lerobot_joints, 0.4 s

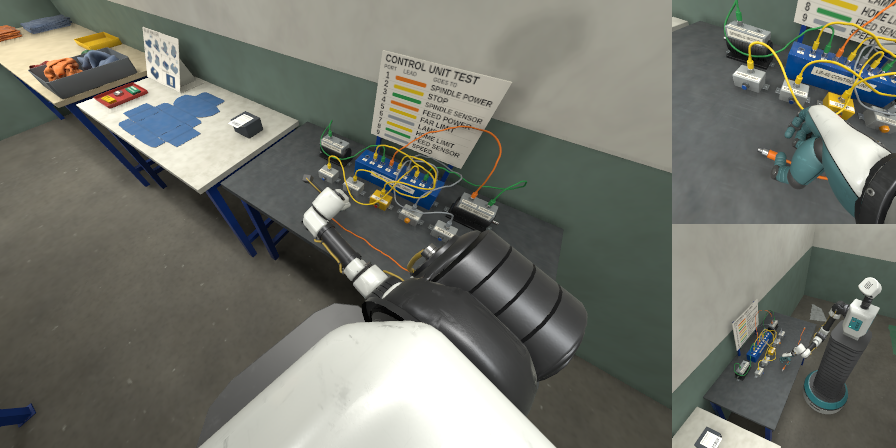R joints 6 9 90 -22 -71 92, 485 -371 65, 38 13 -91, 19 -98 -6, 14, tips 18 27 107, 17 67 108, 7 43 74, -10 40 66, -21 39 60. Torso joints 438. Base. Head -39 55. Camera 48 -50 730, 44 -36 -82, -63 -77 0
{"j1.pos": 6.4, "j2.pos": 9.5, "j3.pos": 90.1, "j4.pos": -21.8, "j5.pos": -70.6, "j6.pos": 91.5, "grip.pos": 14, "thumb_x.pos": 17.7, "thumb_y.pos": 26.6, "thumb_z.pos": 106.7, "index_x.pos": 17.2, "index_y.pos": 67.2, "index_z.pos": 107.7, "middle_x.pos": 6.5, "middle_y.pos": 43.3, "middle_z.pos": 74.4, "ring_x.pos": -9.7, "ring_y.pos": 40.5, "ring_z.pos": 66.4, "little_x.pos": -21.3, "little_y.pos": 39.3, "little_z.pos": 59.8, "t1.pos": 438.2, "forward.pos": 0.0, "left.pos": 0.0, "turn_left.pos": 0.0, "pan.pos": -39.3, "tilt.pos": 55.0}

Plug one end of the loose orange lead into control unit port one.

{"j1.pos": 7.4, "j2.pos": 8.7, "j3.pos": 81.8, "j4.pos": -23.9, "j5.pos": -63.7, "j6.pos": 94.7, "grip.pos": 15, "thumb_x.pos": 17.7, "thumb_y.pos": 26.4, "thumb_z.pos": 106.8, "index_x.pos": 17.7, "index_y.pos": 66.7, "index_z.pos": 107.7, "middle_x.pos": 6.5, "middle_y.pos": 43.3, "middle_z.pos": 74.5, "ring_x.pos": -9.7, "ring_y.pos": 40.5, "ring_z.pos": 66.5, "little_x.pos": -21.1, "little_y.pos": 39.3, "little_z.pos": 59.9, "t1.pos": 438.2, "forward.pos": 0.0, "left.pos": 0.0, "turn_left.pos": 0.0, "pan.pos": -39.3, "tilt.pos": 55.0}
